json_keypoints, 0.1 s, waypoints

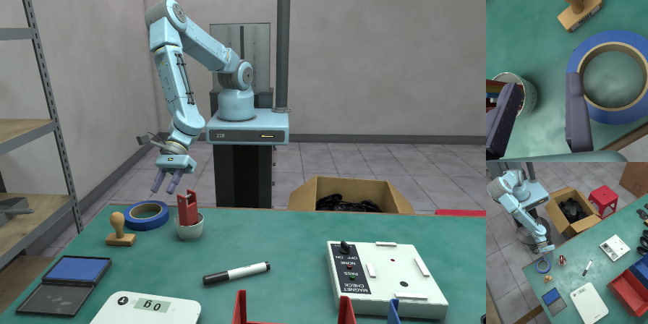R 692 -121 92, 76 -24 -61, -42 -89 -17, 42. Base. Camera 1418 179 459, -92 -11 -37, -11 99 -2
{"arm": {"points": [601.5, -91.3, 164.6, 705.3, -92.8, 97.0, 679.0, -148.3, 86.5]}, "base": [0.0, 0.0, 0.000]}

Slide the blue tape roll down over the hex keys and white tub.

{"arm": {"points": [603.2, -86.4, 153.3, 704.3, -94.5, 82.0, 678.8, -151.3, 79.4]}, "base": [-0.3, 0.0, 0.000]}
